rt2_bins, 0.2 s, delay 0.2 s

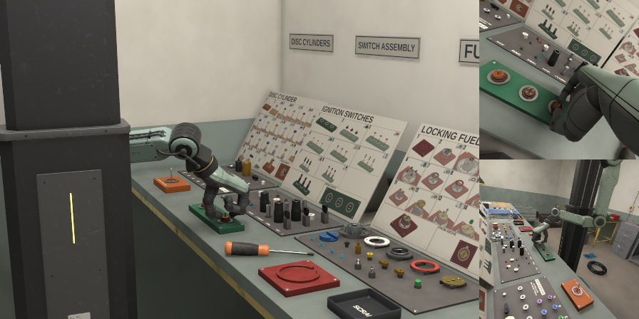R 13 -393 845, 14 2 -99, 10 -100 0, 8, tips 22 37 129, 23 76 131, 8 53 83, -13 49 74. Base. Camera -1456 63 1347, 92 -31 -22, -32 -95 -1

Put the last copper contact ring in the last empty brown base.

0 138 116 143 128 128 117 238 128 128 128 128 128 128 128 128 129 128 128 129 128 128 128
